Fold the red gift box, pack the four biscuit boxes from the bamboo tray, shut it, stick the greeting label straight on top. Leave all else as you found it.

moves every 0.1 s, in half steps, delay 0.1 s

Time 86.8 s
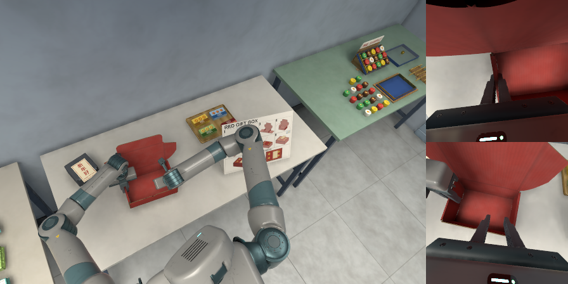C556 R477832407475588540587502549040e566739414 L433853403500600500591500541008e397777326

R395502423539492522500e368564467
R377516444539492522500e364574455
R367526460538492520500e366576445
R371526467536494519500e379572440
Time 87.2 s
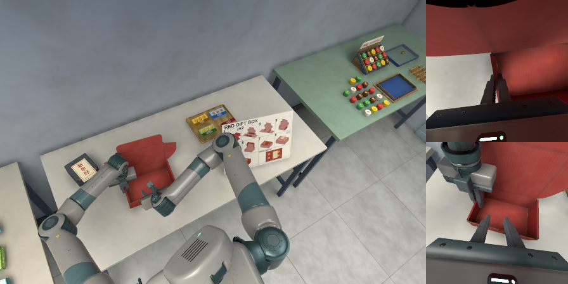C556 R460832394463573557585501553040e545748409 L433853403500600500591500541008e397777326

R411518478525496514500e416548454
R455508488
hold
R501500502
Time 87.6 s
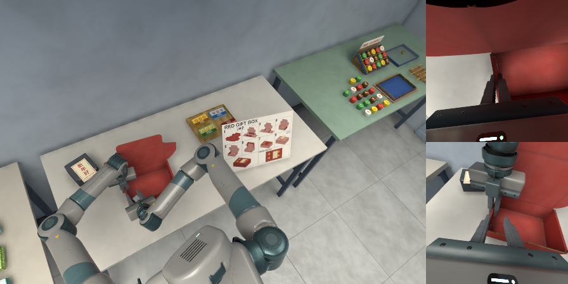C556 R445835390457562566583500555040e528757401 L433853402500600500591500541008e397777326

hold
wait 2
R500500500
R499500503
hold
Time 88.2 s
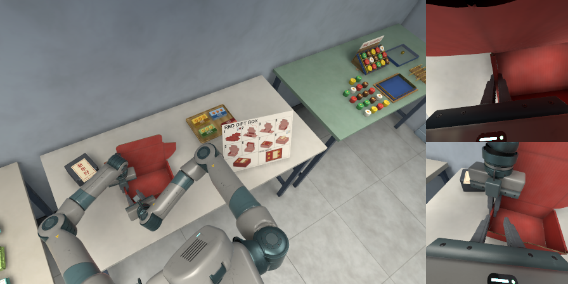C556 R445835391456562565583500556040e528758401 L433853402500600500591500541008e397777326

hold
hold
R502514499 L498514496500500500509
R503530501
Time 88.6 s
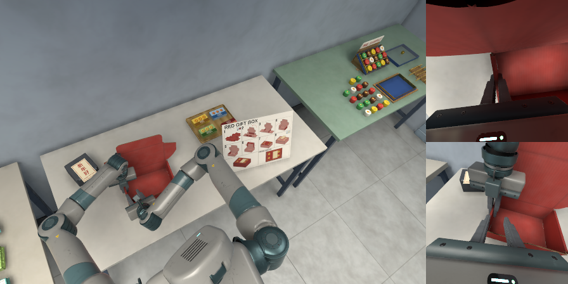C556 R445835391456562565583500556040e528758401 L433853402500600500591500541008e397777326

R504540503 L500514496500500500509
R502538504 L500514496
R503536505e502518495 L503514496
R501540506 L503514496
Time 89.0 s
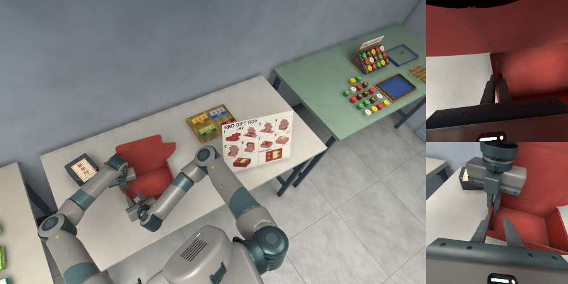C556 R445839391455561566583501556039e529761400 L432855402500600500591500541009e397777325

R501538506 L504514498
R501538506499500494500 L502514499498500501509
L502516499
L503516501
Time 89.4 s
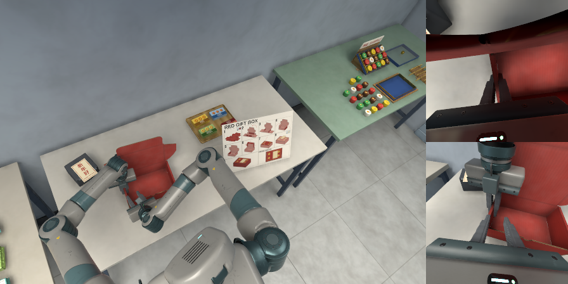C556 R445840391453559566583503556039e530763400 L432856402500600500591500541010e397778325

L503516501
L503514501
L503512501
hold
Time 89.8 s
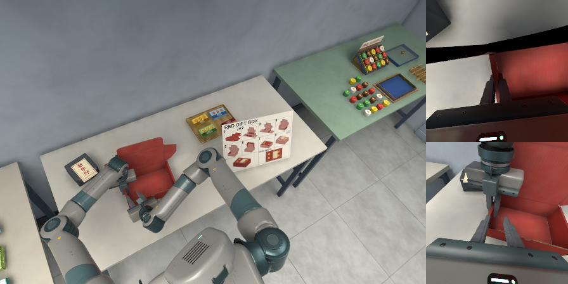C556 R445840391453559566583504556039e530763400 L432857402500600500591500541010e398779325

hold
hold
R518498504495500487500 L503506501498500501536
R537464505490500482500e517450523
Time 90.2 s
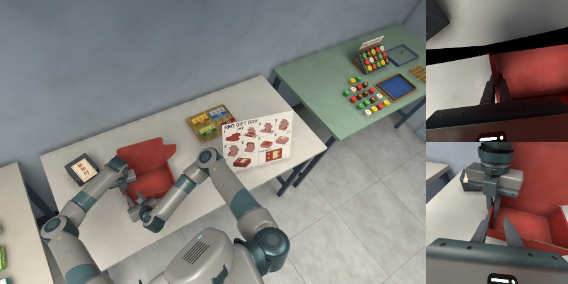C556 R445840391452559566583504556040e531763400 L432858402500600500591500541010e398779325

R572444507484500479500e544424540
R602434508481502478500e572414550 L504492500503502501500
R623442509475502479500e597416550 L506468499508514498500
R628452515473502480500e616422546 L507446501514528497500
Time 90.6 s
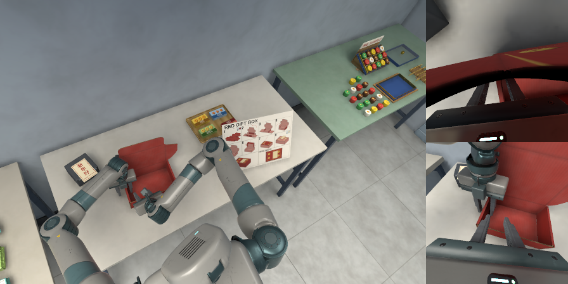C556 R459832393460571558583501556040e541750408 L432858402500600500592500539046e397779325

R620470537472500481500e628422540 L505430504517538493500
R611488558472500481500e633428531 L503426505519542492500
R604504578471500479500 L502426504519542492500
R598510586472500481500 L504426503520542491500
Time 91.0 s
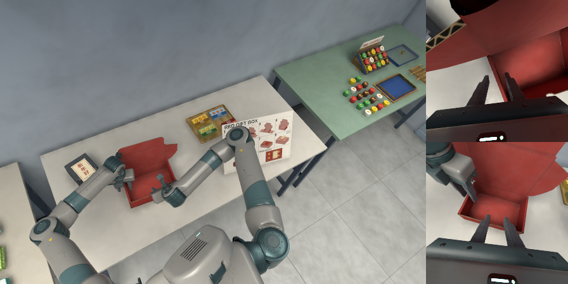C556 R476828400468582548583500556040e558741413 L433847403504599509598494519046e392775322

R598512588472500481500 L499428498520542491500
R595512587472500481500e596452501 L493432490519542492500
R595512587472502481500e580452496 L483440484519542492500e474482478
R591512589474502482500e565456494 L472446478519542492500e454476448
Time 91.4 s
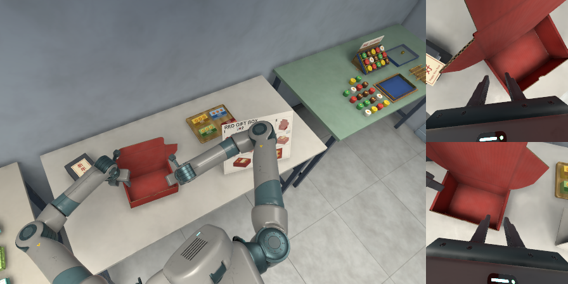C556 R492831415478592533583500556040e578732415 L433835403512598518599489494046e385770316

R589512593474502482500 L464454472520542491500
R582508597473500483500 L457458466520542491500
R569504603472500481500 L455458463520542491500
R557502610472500481500 L454460461519542492500
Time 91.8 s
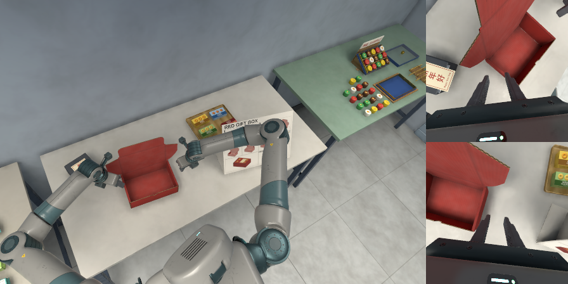C556 R507833432488598518583500555040e589725414 L426827398522594525594487468046e376766306

R548502615473500480500 L454460461519542492500
R541500610475500484500 L455460463519542492500
R528500573483500489500 L454460461519542492500
R515498537 L456460460519542492500
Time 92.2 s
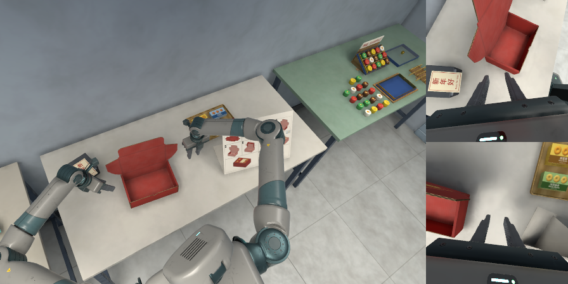C556 R515833451498600502584500555040e586728414 L419821392533590529582488444046e369763293

L456458460520542491500
L458458459520542491500
L455458458520542491500
L455460458519542492500
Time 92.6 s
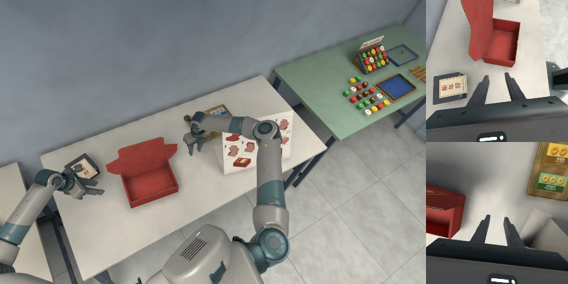C556 R516833454500600500584500555040e583729414 L411814385544585529565492425046e365761283

L456458460519542492500
L459460463518540495500
L471472472513530495500
L487484484
